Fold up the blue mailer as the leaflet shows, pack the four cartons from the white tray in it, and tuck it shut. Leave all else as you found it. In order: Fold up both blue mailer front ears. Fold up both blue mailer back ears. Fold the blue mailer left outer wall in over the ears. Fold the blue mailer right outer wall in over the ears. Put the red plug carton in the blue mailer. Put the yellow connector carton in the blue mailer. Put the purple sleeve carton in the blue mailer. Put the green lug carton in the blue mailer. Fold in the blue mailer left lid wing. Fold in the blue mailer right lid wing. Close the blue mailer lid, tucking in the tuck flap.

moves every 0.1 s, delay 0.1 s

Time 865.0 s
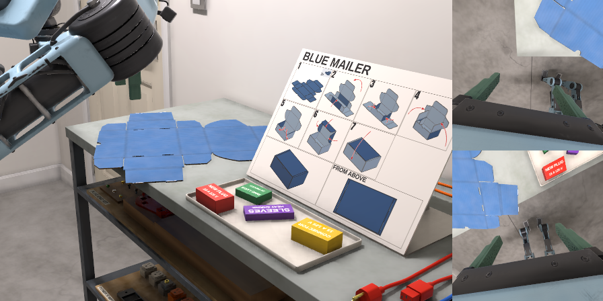C519 R455560520500600501539501408110e466522445 L388584616501600500539500408110e312539611

hold
B500502501
B502506502
B504511504
B505517507
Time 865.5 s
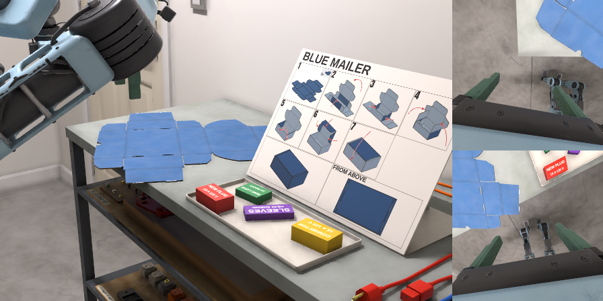C519 R454560522500600501540501408110e466522448 L387584618501600500539500408110e311539613

B506522509
B508526511
B509530512
B509533513
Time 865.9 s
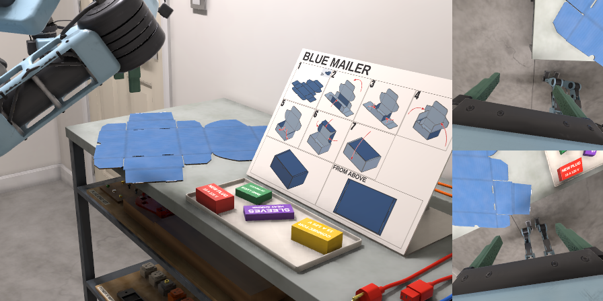C519 R451560537500600501543501410110e466522463 L381584631501600500542500409110e305539623

B510535514
B511536515
B511536515
B510535515
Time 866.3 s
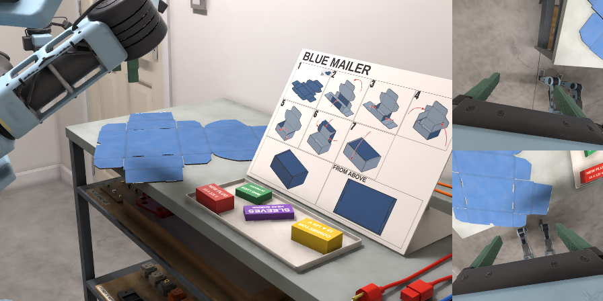C519 R447560557500600501547501412110e464522484 L372584648501600500546499411110e296539637

B509534514
B509532513
B508528511
B507524510
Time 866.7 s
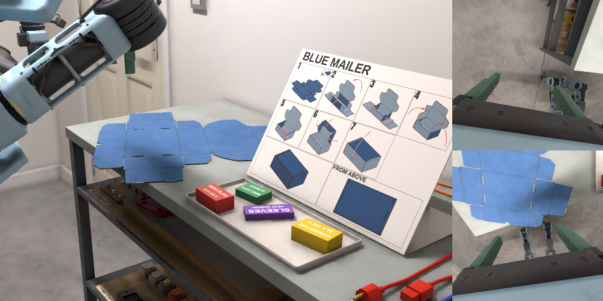C519 R441560576500600501550500414110e462522503 L363584663501600500550499413110e288539649

B506520508
B505515506
B503509504
hold
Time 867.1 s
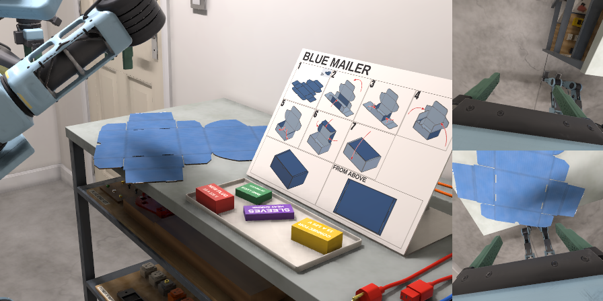C519 R439560584500600500552500415110e460522512 L359584670501600500551499414110e284539654

hold
hold
hold
hold
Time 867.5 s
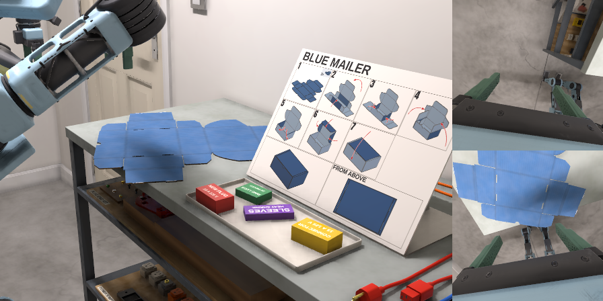C519 R439560584500600501552501415110e460522512 L359584670501600500551500414110e284539654

hold
hold
hold
R500496500e503504503 L500496500e500496500
R499488500e506506506 L500489500e499490499
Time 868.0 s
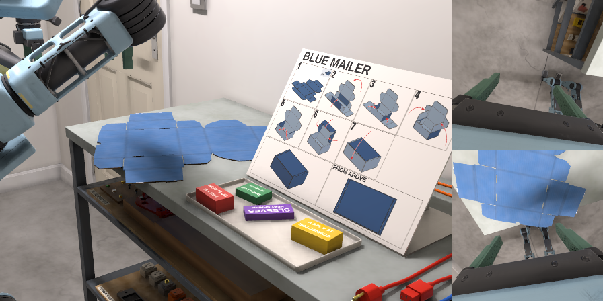C519 R439559584500600501552501415110e461522512 L359583670501600500551499414110e284538654

R499481500e505502508 L500481500e499484499
R499476500500500499500e502496507 L500476500500500499500e499481500
R499474500e500491506 L500474500e499480500
R500477500e500489504 L499477500e500481501
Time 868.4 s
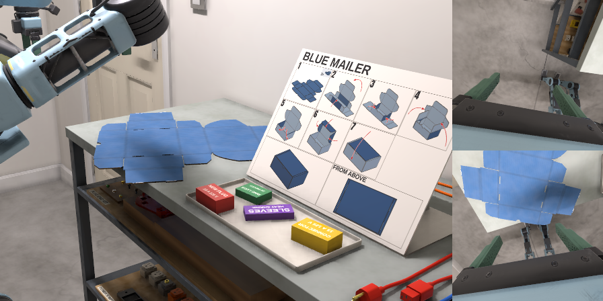C519 R438549584501600501552500415110e462521515 L359573670502600500551499414110e284530654

R500478499500500500500e499487502 L500478500e500481501
R500478500e498486501 L501478500501500500500e500481501
R500479500e497485502 L500480500e500482501
R499481500e497485501 L499481500e499482501
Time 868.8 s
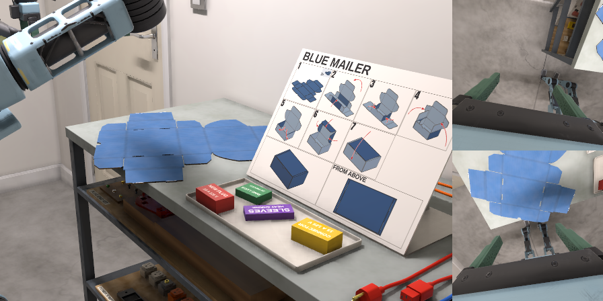C519 R438539584501600501552501414110e461515516 L359564670502600501551500414110e284522655

R499481500e497485501 L499481500e499481501
R500480500e497485500 L500480500e500480501
R501482500e496486500 L501482500e500481502
R501486501e496488500 L501485500e500481502
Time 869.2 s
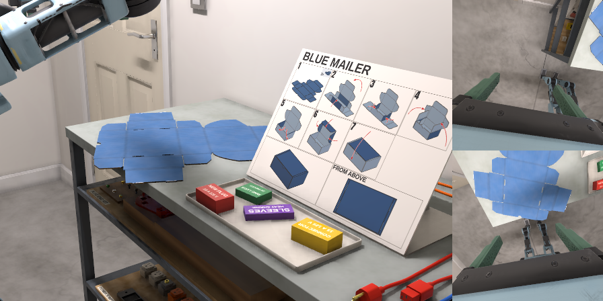C519 R438531584501600501552501415110e459508517 L359555670502600501551500414110e283513655

R501493501e497493500 L501492500499500501500e501484502
R501501501499500501500e500502500 L500500500
hold
hold
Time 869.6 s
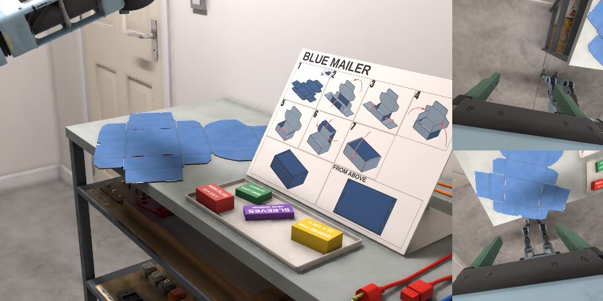C519 R439530584500600500552500414110e459507517 L359554670501600500551499414110e284510656

L500498500
hold
hold
R501500500
L500502501499499499500
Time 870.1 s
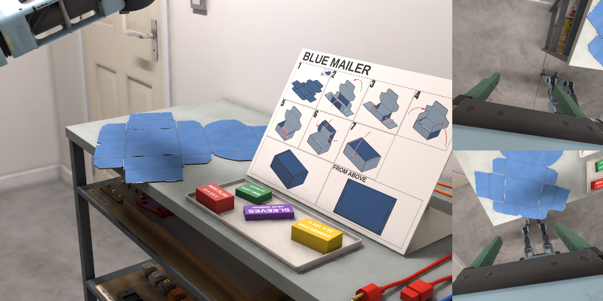C519 R439529584500600500552500415110e459507517 L359554670501600500551499414110e284510656

L501504501499499498500
L501506502499499498500
L502508502498498497500
L504511501497498496500e497516503
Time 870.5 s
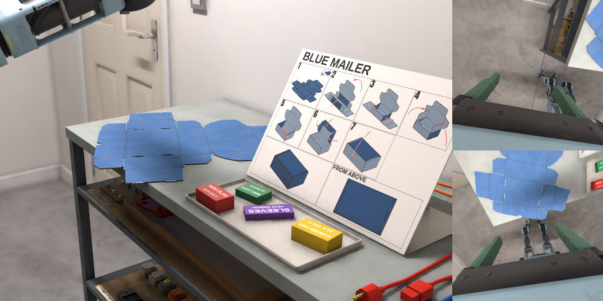C519 R439530584500600500552500415110e459507517 L359556670503600498553497415110e283513656

L505513501497498496500e500520505
L507515500496498495500e501521505
L510516499496498495500e501522505
L514517498496499495500e503524506
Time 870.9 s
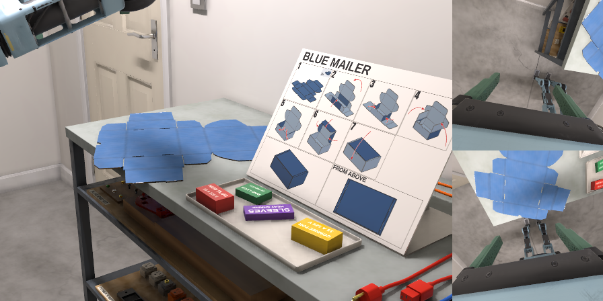C519 R439529584500600500552500415110e459507517 L362562671511599493555488417110e283522658

L518518496496500495500e509525508
L522518494496500494500e510524508
L525518491496501494500e514524508
L528516488496503495500e518523510
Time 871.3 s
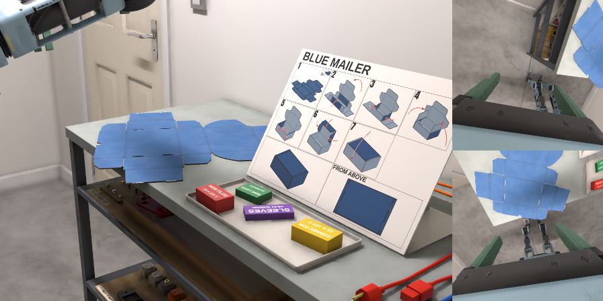C519 R439530584500600500552500415110e459508517 L371570669518597487554479418110e287533662

L532514486497504495500e521521509
R500501500 L537514483498505495500e527518510
L538512481498505496500e530514510
L537507481500506496500e531510509
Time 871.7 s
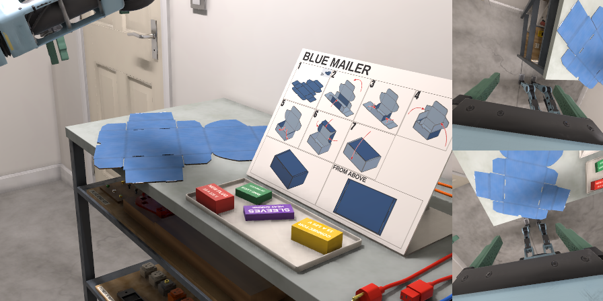C519 R439529584500600500552500415110e459507517 L385576662524595481547472416110e298541666

L537505479501507497500e533507508
L536503478503508497500e534501507
L535502478504508498500e534497506
L532500478504507498500e533494505
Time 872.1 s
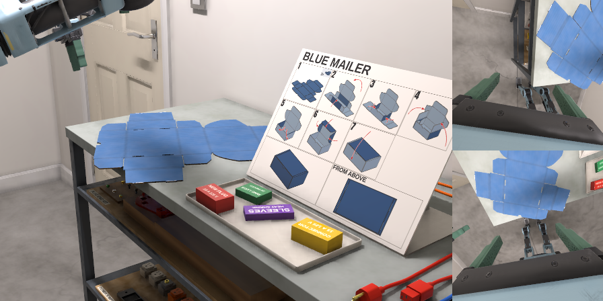C519 R439529584500600500552500415110e459507517 L401578653526595481536472411110e313542669

L530497480506507498500e532490503
L527498481507507499500e531487502
L525496484507507499500e530484500
L521497486507506499500e526485499
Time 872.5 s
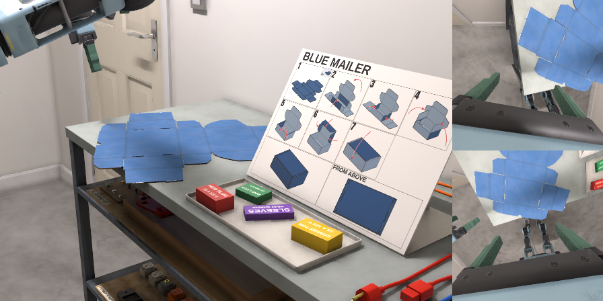C519 R439529584500600500552500415110e459507517 L414577645525596487526480405110e327537670

L519495488508505499500e524483498
L515497490507505500500e520483498
L513496493507504500500e518483497
L511496495506503500500e514485497
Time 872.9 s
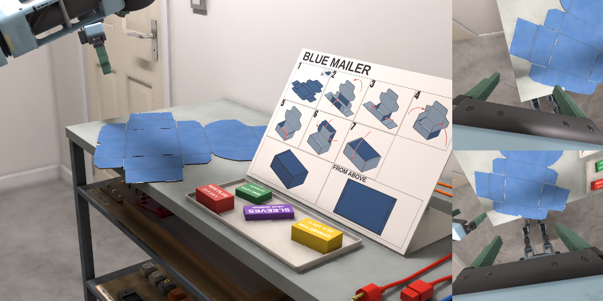C519 R439529584500600500552500415110e459507517 L421576640525597496518491402110e336530669

L509496496505503499500e511487497
L506497497505502499500e507490498
L504498498504501500500e507493498
L503498499502501500500e503495499
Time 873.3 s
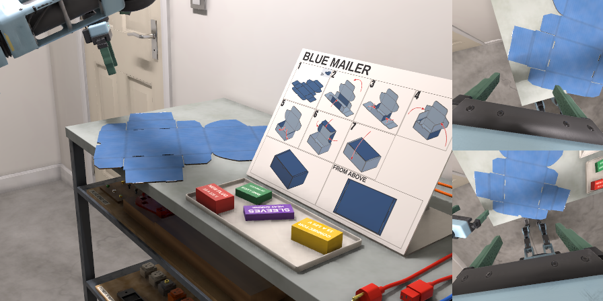C519 R439529584500600500552500414110e459507517 L425574638526597503515499401110e340525668

hold
L500500500
hold
hold
R500521488501503498460e509499481 L500510500500500500460
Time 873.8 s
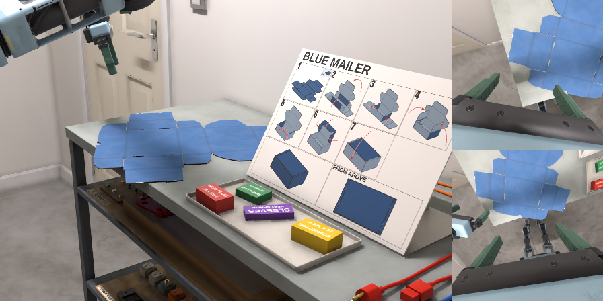C519 R439529584500600500552500415110e459507517 L425574638526597504514500401110e341525668

R500542476502507495460e515495464 L500519500500500500460
R501550470502509495460e514494460 L500523499500500500460
R500550470502509495460e513503466 L499524499500500500460e499507501
R499547471502508495460e512511472 L500522500500500500460e501507500
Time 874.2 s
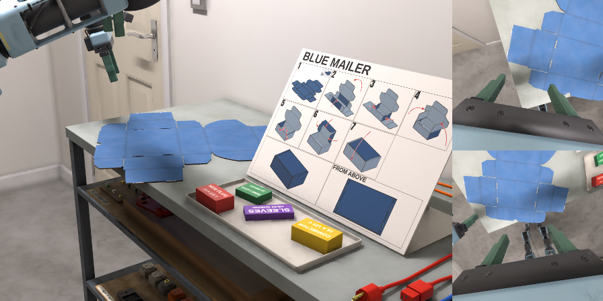C519 R439546574507600503543499410066e465506502 L425582638526597504514500401073e341528669

R499550471502508495460e512518476 L500524500500500500460
R500550472502509496460e511520478 L500524500500500500460
R500548472501509495470 L500521499500500500463
R499548471501508495500 L499517499
